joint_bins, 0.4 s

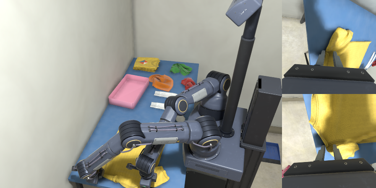R joints -61 104 19 32 -36 76 73, 288 330 32, 2 -20 -98, 10 -97 20, 26. L joints 29 66 -5 60 19 59 -37, 550 354 29, 5 -52 -85, 8 -85 52, 26. Torso joints 571. Base. Camera 28 1018 1159, 30 -74 -60, -93 -36 -3

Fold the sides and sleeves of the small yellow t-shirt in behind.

126 126 129 125 129 134 126 77 129 124 128 127 127 133 128 77 128 128 128 128
